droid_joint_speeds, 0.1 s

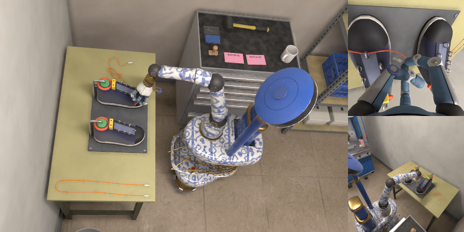R joints 31 14 21 90 16 65 -82, 552 -33 156, 27 29 -92, 37 85 38, 14, tips 0 28 100, 8 1 135, -8 1 135. Torso joints 346. Base. Camera 627 930 1962, -14 -44 -89, -99 -2 17

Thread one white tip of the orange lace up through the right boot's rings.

[0.50, 0.23, 0.14, -0.21, 0.35, 0.10, -1.90, 1.00, 0.000, 0.000, 0.000, 0.000, 0.000, 0.000, 0.000, 0.000, 0.000, 0.000, 0.000, 0.000, 0.00]
